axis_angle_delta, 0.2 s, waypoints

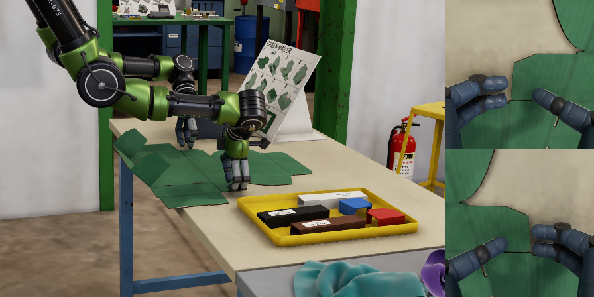R 590 -170 812, 0 14 -99, 1 -99 -14, 26, tips 0 -22 129, 12 21 131, -12 21 131. L 588 200 812, 0 -14 -99, 0 -99 14, 26, tips 0 22 129, 12 -21 130, -12 -21 131. Base. Camera -15 -1802 1384, 32 91 -26, 94 -33 3

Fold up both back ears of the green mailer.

right position: 0.1 0.1 -1.0; gripper: 2.6; thumb: 0.0 0.0 0.0; index: 0.0 0.0 0.0; middle: 0.0 0.0 0.0
left position: 0.2 -0.3 -1.0; gripper: 2.6; thumb: 0.0 0.0 0.0; index: 0.0 0.0 0.0; middle: 0.0 0.0 0.0
base: 0.0 0.0 0.0
